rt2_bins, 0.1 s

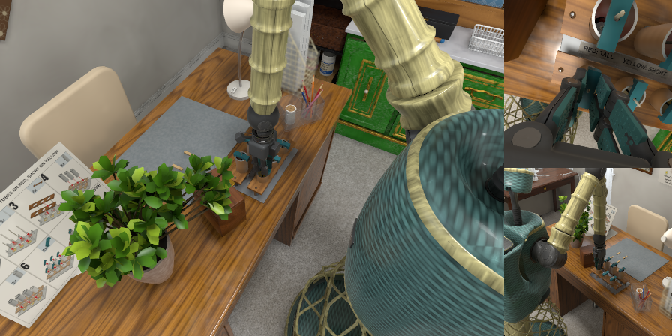R 480 -254 116, 1 -1 -100, -20 -98 1, 15. Base. Camera 296 335 942, 21 -56 -80, -95 -32 -3

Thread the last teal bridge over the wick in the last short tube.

0 128 128 125 128 128 128 255 128 128 128
